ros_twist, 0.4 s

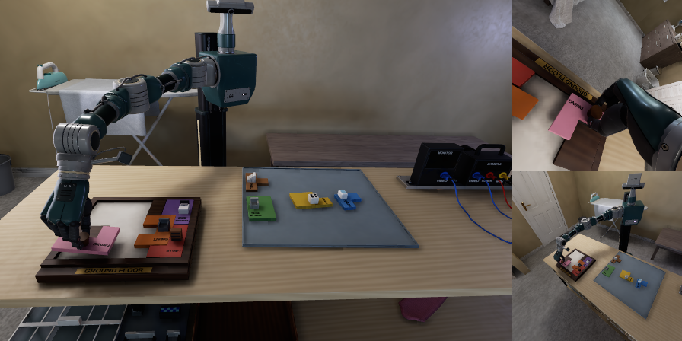R 558 -707 74, -11 0 -99, 82 -56 -9, 9, tips 15 29 124, 16 61 125, 7 45 62, -10 42 56, -22 42 51. Base. Camera 1203 -732 531, -70 55 -45, 60 80 4

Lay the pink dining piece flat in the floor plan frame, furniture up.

twist: {linear: {x: -0.001, y: 0.000, z: -0.028}, angular: {x: 0.03, y: -0.02, z: 0.03}}
gripper: {position: 0.000}
thumb: {thumb_x: 0.000, thumb_y: 0.000, thumb_z: 0.000}
index: {index_x: 0.000, index_y: 0.000, index_z: 0.000}
middle: {middle_x: 0.000, middle_y: 0.000, middle_z: 0.000}
ring: {ring_x: 0.000, ring_y: 0.000, ring_z: 0.000}
little: {little_x: 0.000, little_y: 0.000, little_z: 0.000}
cmd_vel: {linear: {x: 0.000, y: 0.000}, angular: {z: 0.000}}
